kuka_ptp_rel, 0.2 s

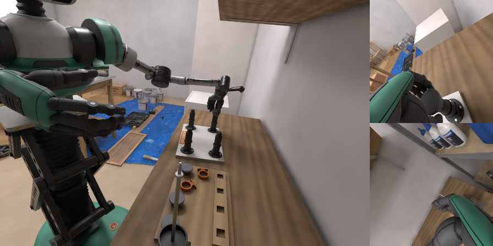R joints 17 16 -4 134 51 -71 94, 459 -52 410, 17 99 -3, 91 -17 -39, 96, tips 15 -12 123, 21 106 124, 4 106 125, -13 107 122, -28 104 102. L joints 23 59 -2 65 20 -105 104, 348 700 142, 0 0 -100, 65 -76 0, 47, tips 15 -16 124, 21 -78 125, 4 -78 125, -13 -79 122, -28 -81 110. Torso joints 316. Base. Camera 748 -215 503, -51 75 -42, 80 59 9

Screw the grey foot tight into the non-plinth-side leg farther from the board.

R: PTP_REL {A1 -0.05, A2 0.01, A3 0.02, A4 0.11, A5 -0.02, A6 -0.02, A7 0.04}
L: PTP_REL {A1 -0.58, A2 0.16, A3 0.30, A4 0.42, A5 0.20, A6 0.19, A7 -0.16}
L: GRIP(41.3)
L: SET_thumb({thumb_x 0.0, thumb_y -4.2, thumb_z 1.0})
L: SET_index({index_x 0.1, index_y 4.3, index_z 1.0})
L: SET_middle({middle_x 0.0, middle_y 4.0, middle_z 1.0})
L: SET_ring({ring_x 0.0, ring_y 5.4, ring_z 0.1})
L: SET_little({little_x 0.0, little_y 3.1, little_z 0.0})
